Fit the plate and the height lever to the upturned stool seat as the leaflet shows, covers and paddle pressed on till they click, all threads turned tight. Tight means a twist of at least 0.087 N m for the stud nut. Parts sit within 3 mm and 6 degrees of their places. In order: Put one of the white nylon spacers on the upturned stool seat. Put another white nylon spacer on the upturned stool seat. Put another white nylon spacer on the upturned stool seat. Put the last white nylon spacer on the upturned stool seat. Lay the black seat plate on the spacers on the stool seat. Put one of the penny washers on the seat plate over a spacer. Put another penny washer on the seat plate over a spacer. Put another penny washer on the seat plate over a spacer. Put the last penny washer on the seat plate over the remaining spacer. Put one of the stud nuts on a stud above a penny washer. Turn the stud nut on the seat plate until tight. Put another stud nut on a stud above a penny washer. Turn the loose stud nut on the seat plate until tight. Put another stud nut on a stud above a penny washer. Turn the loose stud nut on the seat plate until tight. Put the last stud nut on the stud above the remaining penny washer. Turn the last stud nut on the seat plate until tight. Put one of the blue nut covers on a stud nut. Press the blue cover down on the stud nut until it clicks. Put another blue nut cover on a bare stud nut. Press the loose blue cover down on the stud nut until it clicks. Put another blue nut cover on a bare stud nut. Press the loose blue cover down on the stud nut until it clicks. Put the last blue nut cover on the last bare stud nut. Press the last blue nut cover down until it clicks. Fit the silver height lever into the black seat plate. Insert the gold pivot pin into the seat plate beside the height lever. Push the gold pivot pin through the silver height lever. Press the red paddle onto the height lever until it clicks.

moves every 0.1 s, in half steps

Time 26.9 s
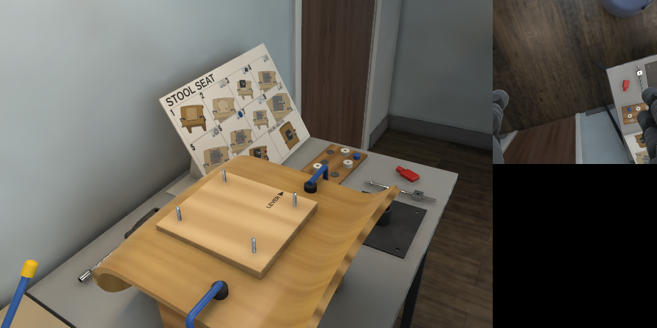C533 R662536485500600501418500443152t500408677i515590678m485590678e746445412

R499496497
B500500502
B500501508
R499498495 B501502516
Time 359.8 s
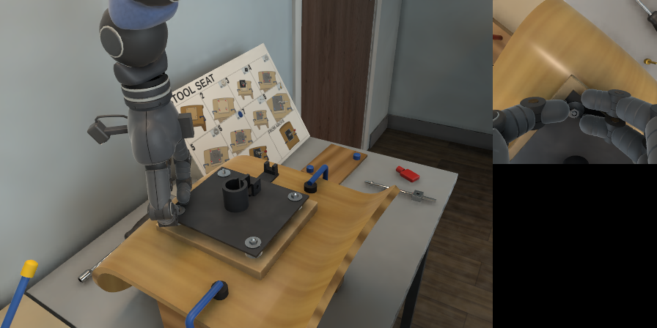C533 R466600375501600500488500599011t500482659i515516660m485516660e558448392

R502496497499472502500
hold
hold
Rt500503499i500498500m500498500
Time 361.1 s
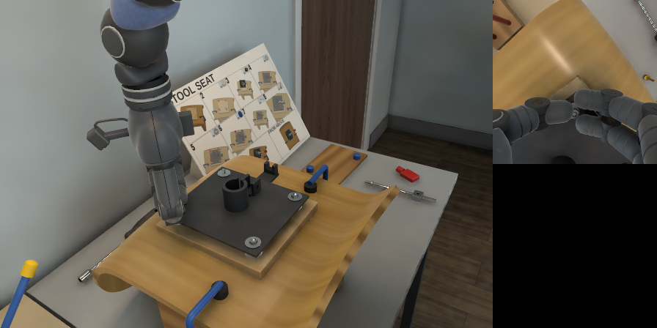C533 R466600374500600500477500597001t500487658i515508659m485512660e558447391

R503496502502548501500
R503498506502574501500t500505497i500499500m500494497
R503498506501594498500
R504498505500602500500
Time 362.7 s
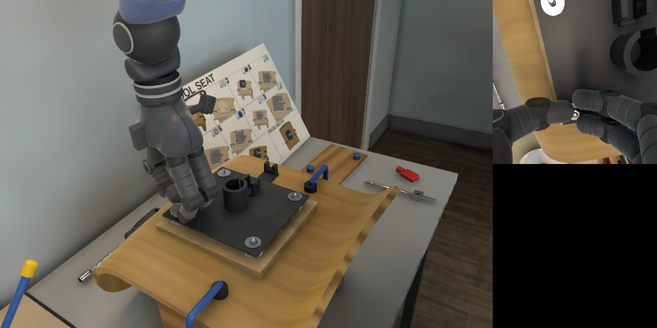C533 R470600376500600499559499419000t500488658i515507658m485513661e563473421

R507498492502596501500
R504498493500596500500
R502498492500594500500
R502498492500594500500
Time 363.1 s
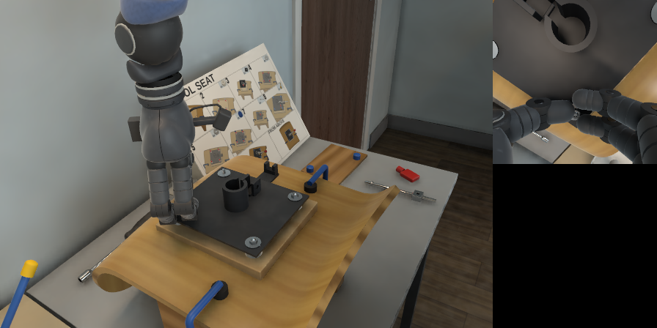C533 R470600375500600500492500400000t500488658i515507658m485513661e562479425

R500498493500594500500
R500498493500594500500i500499500m500492496
R499498495503596499500
R496498495500598500500
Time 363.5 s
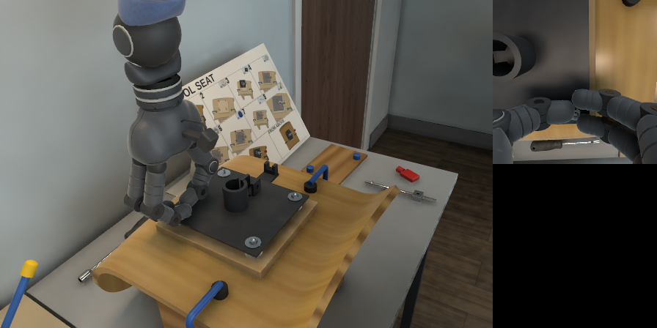C533 R470600374500600500429500430000t500488658i515506658m485513661e561484427

R496498495500598500500
R497498498500598500500
R497498498502600501500
R496496500502600501500
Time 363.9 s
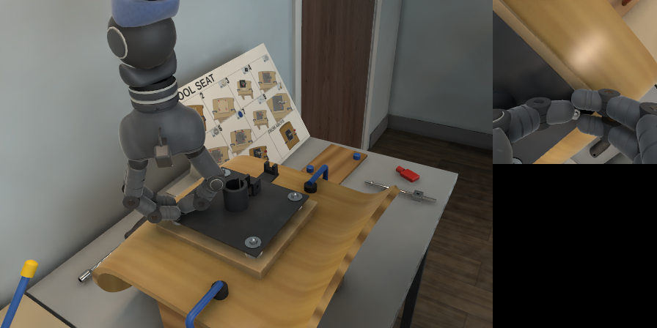C533 R469600373500600500401500487000t500488658i515506658m485513661e559488429

R496496500500588500500
R497496501500554500500
hold
hold
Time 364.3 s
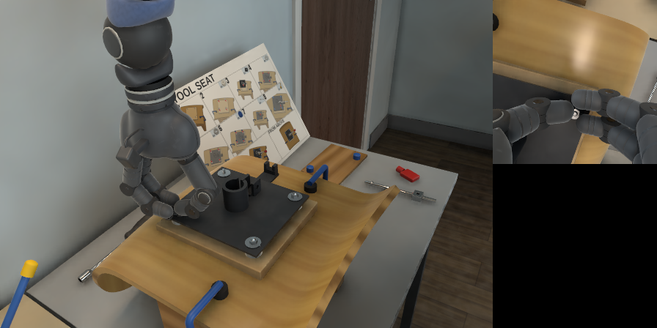C533 R468600373500600500407500538000t500487658i515506658m485512661e558490430

Rt500505498
R503498499500494500500t500502499m500497498e500490496
R503498499500484500500t500499500m500501500e503474488
R504496498500466500500t500498500i500502500m500502500e505464482
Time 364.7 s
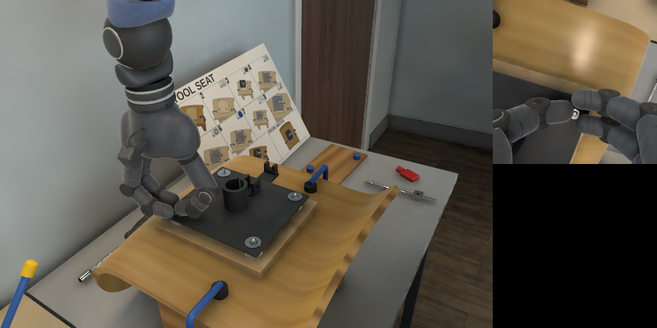C533 R468600373500600500406500534000t500487659i515506658m485512660e558487428

R506496497499446502500t500497500i500503500m500504500
R508496498499424502500t500496500i500506500m500505500
R509496501500408500500i500508501m500502500
R509496501500402500500i500507502
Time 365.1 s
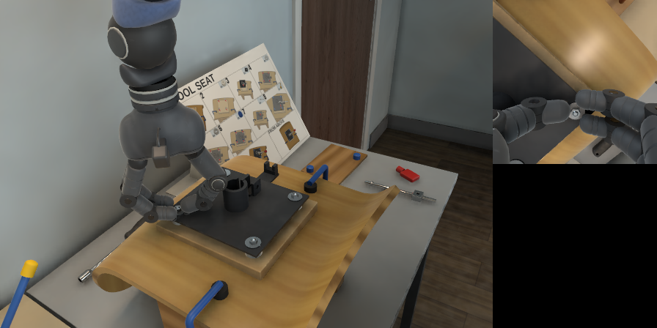C533 R469600373500600500400500491007t500483659i515510658m485516660e560482426

R507496500500402500500e505476487
R508496502500402500500
R508496502498402499500
R507496504498404499500
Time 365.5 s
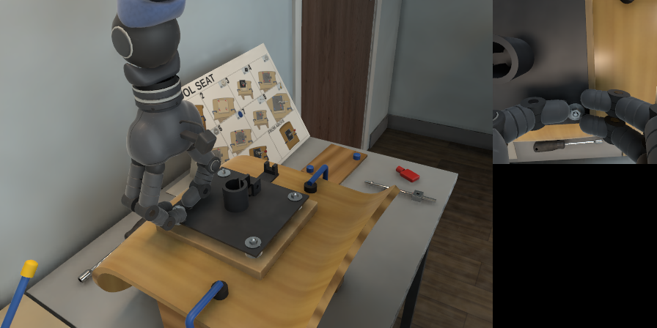C533 R470600374500600500440500420011t500483658i515515660m485516660e562476423

R504496505500408500500e502492497
R504496505500410500500
R502498504500410500500
R502496504500408500500
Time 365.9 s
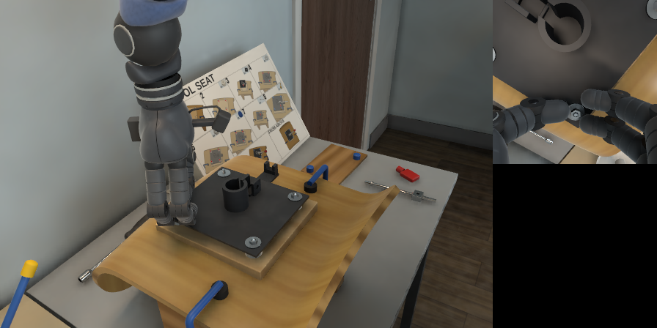C533 R470600375500600500495500400011t500483658i515515660m485516660e562472420

R502496504500404500500
R500496504499402502500
R498498503497402501500
R498496503498402499500
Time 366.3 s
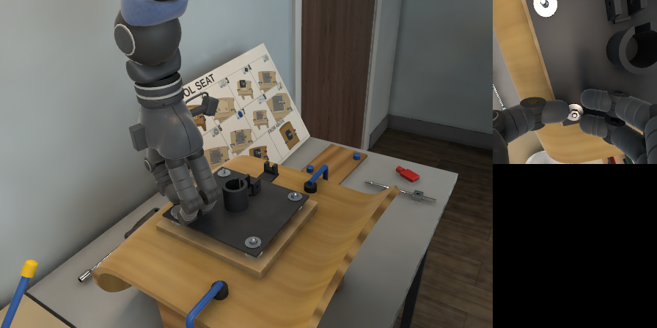C533 R470600376500600500562500422011t500483658i515515660m485516660e563467416

R498496503500402500500
R496496500500402500500
R497496498499402502500
R497496498499402502500e491472467
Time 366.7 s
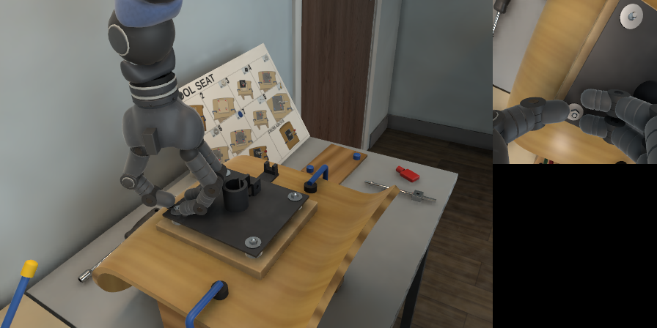C533 R468600377501600500600499492011t500483658i515515660m485516660e561461410

R498496499500400500500
R498496496500398500500
R496498495499398502500
R499496495497398501500
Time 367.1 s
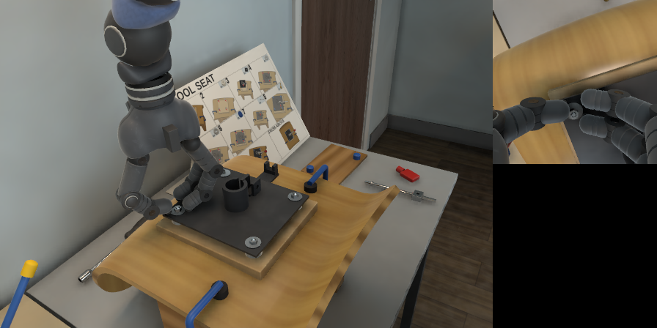C533 R467600377500600500578500563011t500483658i515515660m485516660e560454401

R501496494498398499500
R500496493500398500500
R501496491499398502500
R502496492499396502500e489476455
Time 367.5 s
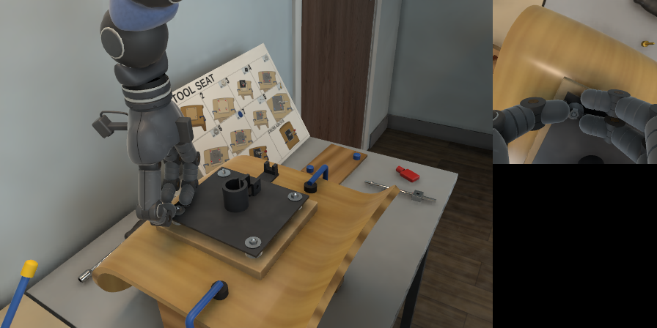C533 R466600375500600500512500599011t500483658i515515660m485516660e558448392

R503496495500420500500
R504496498500462500500
hold
hold
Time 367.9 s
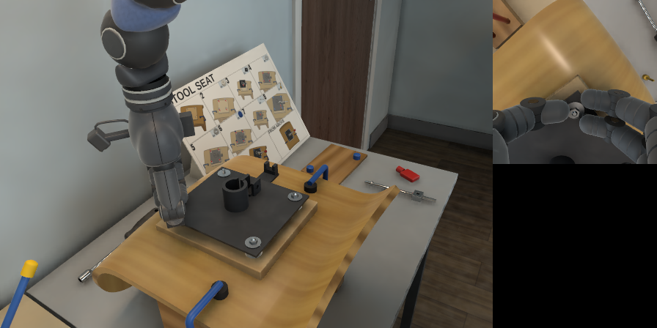C533 R467600375500600500476500597011t500483658i515515660m485516660e557445387

hold
R502496497500500500500t500506500i500495500m500495499
hold
Rt500505500i500495500m500495500
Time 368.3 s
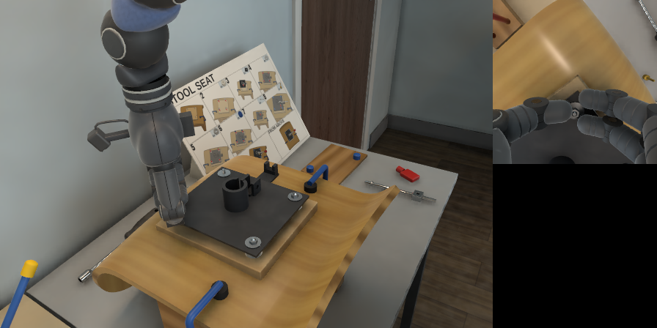C533 R466600375500600500476500597003t500487659i515512660m485513660e557445387

R503496499t500499500i500495500m500495500
Rt500499500i500501500m500499500
Rt500502498i500500499m500499498
Rt500505497i500499498m500498497
Rt500506497i500497498m500497498
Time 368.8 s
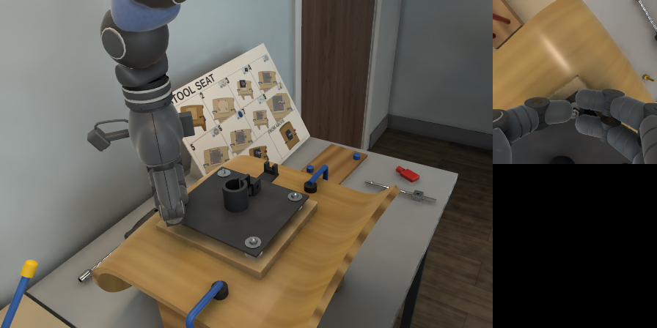C533 R466600375500600500476500597002t500487658i515510659m485512660e557445387

R502496501500514500500t500505497e497522533
R501496503500540500500t500505497m500495498e504554581
R501496505500568500500i500498500e505568595
R503498506502590501500
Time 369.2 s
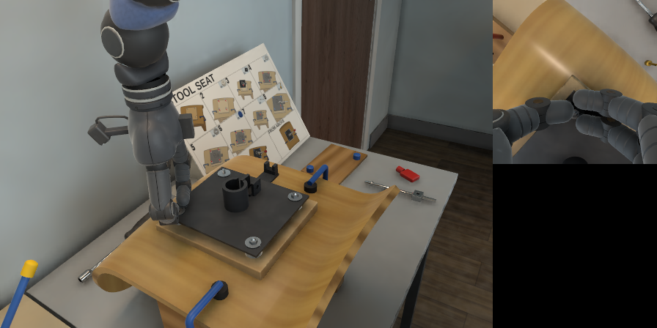C533 R466600375500600500503500600000t500487659i515507658m485512660e559453399

R504498505502600501500t500506497
R504496505503602499500
R506496506501604498500
R507498504502602501500
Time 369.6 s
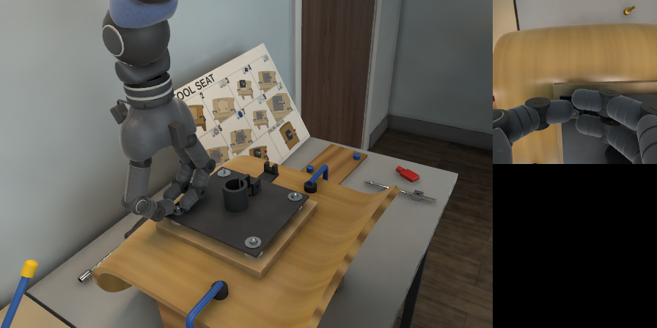C533 R467600376501600500571500571000t500487659i515506658m485512660e560460408

R509498505502600501500m500494497
R510498503500598500500
R509498501500600500500
R510498499503600499500
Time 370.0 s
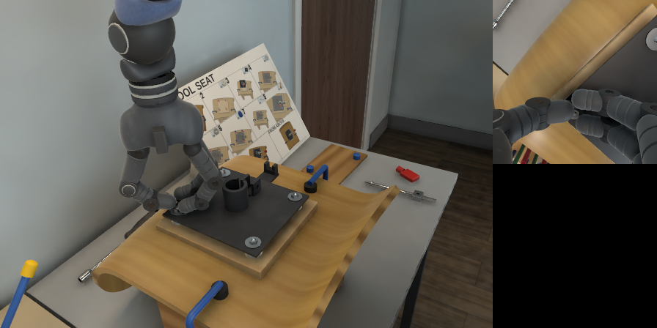C533 R468600377500600499600500504000t500487659i515506658m485512660e562467416

R510498499503600499500
R509498496500596500500
R509498496500590500500
R507498495500586500500e495516509
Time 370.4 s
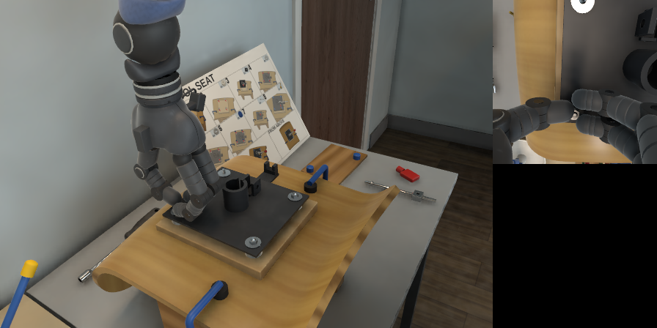C533 R469600377500600500583500444000t500487659i515506658m485512660e563474422

R507498495501586498500e494508503
R506496494501590498500e494518510
R506498494502592501500
R504498493502594501500
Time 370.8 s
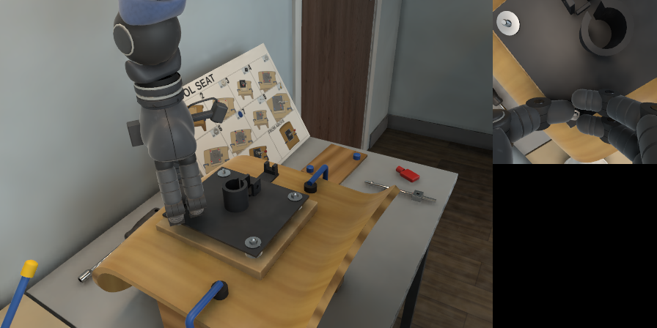C533 R470600376500600500522500402000t500488659i515506658m485513661e562477424

R502498492500594500500
R502496492500596500500
R500496493500596500500
R499496495500594500500
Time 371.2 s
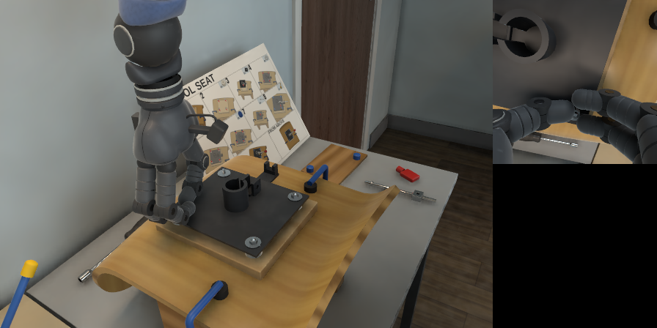C533 R470600374500600500453500412000t500488659i515506658m485513661e561482427

R497498494502596501500
R496498495502598501500
R496496495500600500500
R495496497500600500500
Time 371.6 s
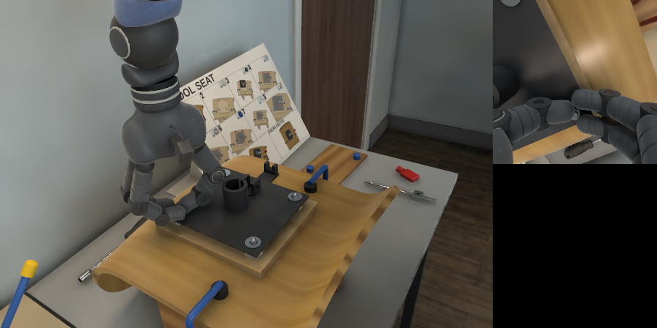C533 R469600373500600500406500465000t500488659i515506658m485513661e559486429

R496496500502598501500
R496496500502598501500
R496496500500580500500
R497496501500540500500
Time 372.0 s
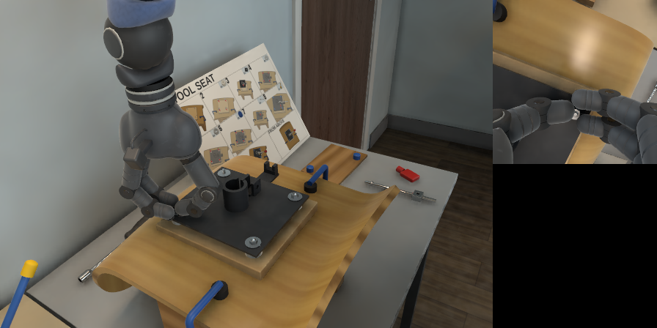C533 R468600373500600500406500533000t500488659i515506658m485513661e558490430

hold
hold
R503496499499494502500t500504498m500494497e500494496
R503496499499484502500t500502499m500498499e504478489
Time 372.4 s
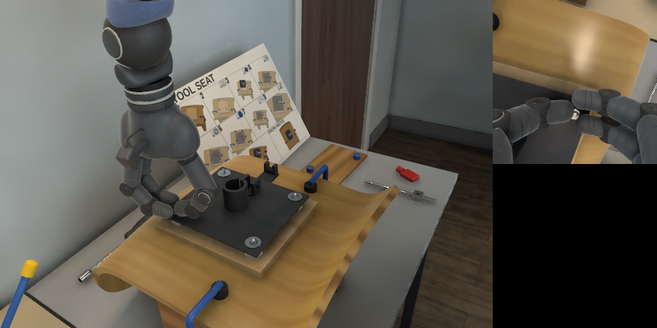C533 R468600373500600500407500537000t500488659i515506658m485513661e558489429

R504496500500466500500t500499500i500501500m500501500e505466482
R505496499500446500500t500498500i500502500m500502500
R505496499500424500500t500496500i500504500m500504500
R507496500499408502500t500495500i500507501m500504500
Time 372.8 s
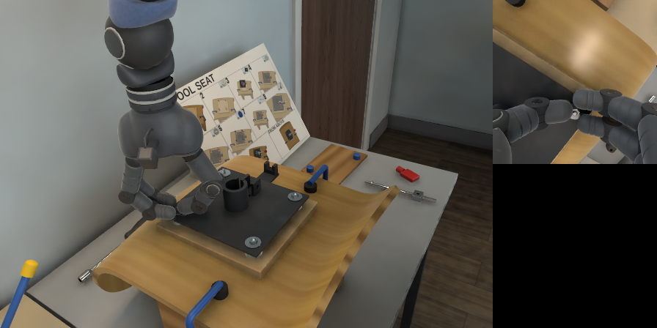C533 R468600373500600500400500499003t500485659i515508658m485514661e559483426

R509496501499402502500t500497500i500507502m500502500
R511496502500402500500
R509496501500402500500i500503501e504476486
R506496501498402499500e504476486
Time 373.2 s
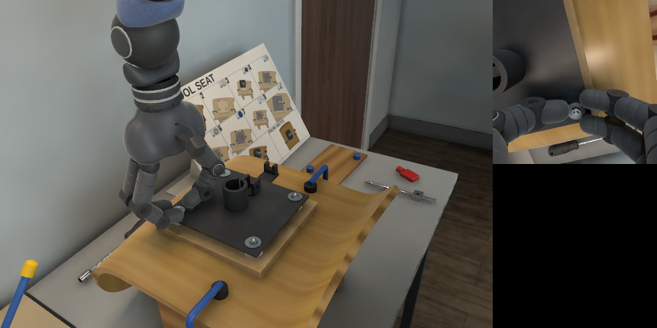C533 R469600374500600500426500432010t500482659i515514660m485516661e561478424

R507496504500404500500
R504498505500408500500i500501500
R504498505500412500500e500500500
R502496504500410500500
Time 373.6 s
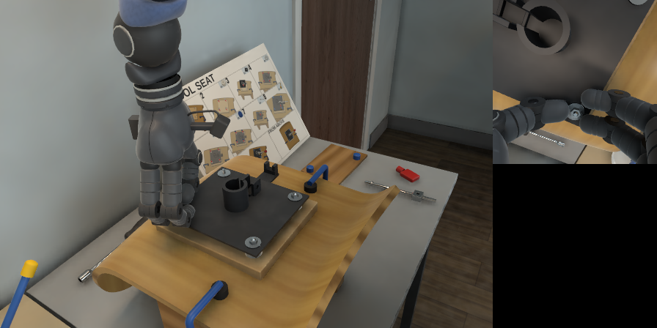C533 R470600375500600500487500401011t500482659i515516660m485516661e562474422

R501496505498406499500
R501496505500402500500
R501496503500402500500
R501496503500402500500
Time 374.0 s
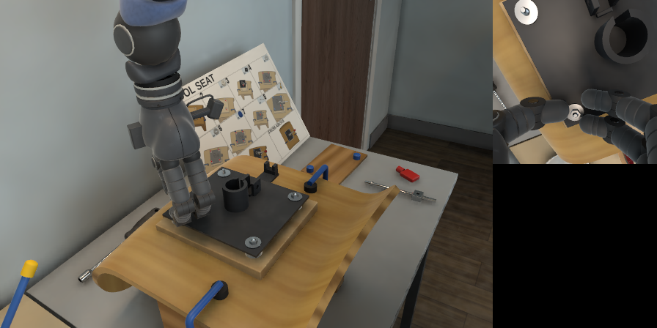C533 R470600376500600500555500417011t500482659i515516660m485516661e562469418

R498496503500402500500
R496498502497402501500
R497498501497402501500e494474471
R497496501500404500500
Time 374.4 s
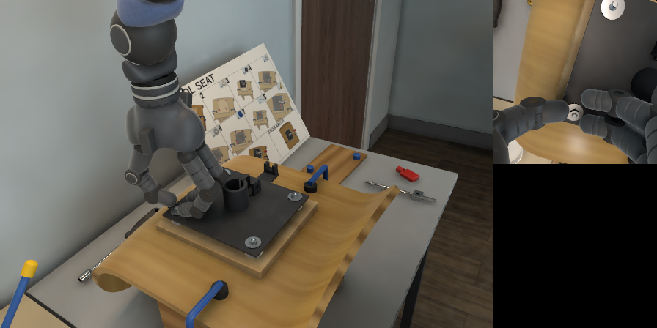C533 R469600377501600499597499475011t500482659i515516660m485516661e562463412

R497494498500402500500
R496496495499400502500
R497496498499398502500
R498496496500396500500
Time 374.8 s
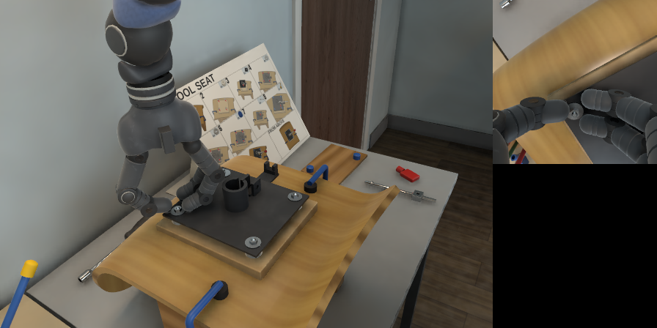C533 R467600377500600500592500539011t500482659i515516660m485516661e560456404

R499496495500398500500
R498496492497398501500
R500496493497398501500
R502496492500398500500e486474455
